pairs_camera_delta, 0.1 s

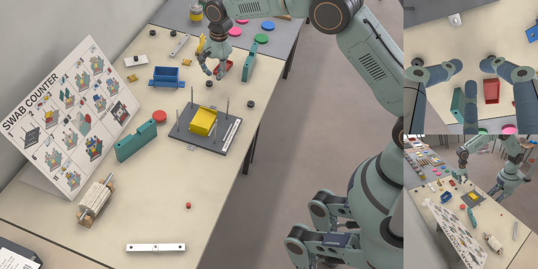R 49 -212 1344, -2 64 77, -39 -71 58, 28, tips 0 -21 147, 19 11 147, -19 11 147. Base. Camera 1013, 2 -64 -77

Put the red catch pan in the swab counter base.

position x=+13 y=-19 z=+50 rotation rx=+0.3 ry=-9.3 rz=-11.1 grip=-5 thumb thumb_x=+0 thumb_y=+1 thumb_z=+0 index index_x=-1 index_y=+0 index_z=+0 middle middle_x=+1 middle_y=-1 middle_z=+0
